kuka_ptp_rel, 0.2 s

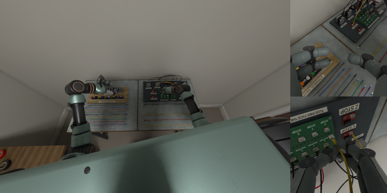R joints 1 17 90 36 -59 -76, 544 -275 95, 52 28 -81, 21 87 44, 0, tips 0 -7 147, 12 4 149, -12 1 147. L joints 12 4 105 44 -88 40, 548 105 268, 37 -64 -67, -87 -50 0, 29, tips 0 24 130, 12 -23 130, -12 -23 130. Torso joints 889. Base. Camera 119 -15 812, 50 -11 -86, -22 -98 0

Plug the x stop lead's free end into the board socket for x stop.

R: PTP_REL {A1 0.99, A2 -0.53, A3 -2.86, A4 0.28, A5 1.38, A6 -1.57}
L: PTP_REL {A1 0.03, A2 0.03, A3 -0.07, A4 0.04, A5 0.03, A6 -0.01}
L: GRIP(29.4)
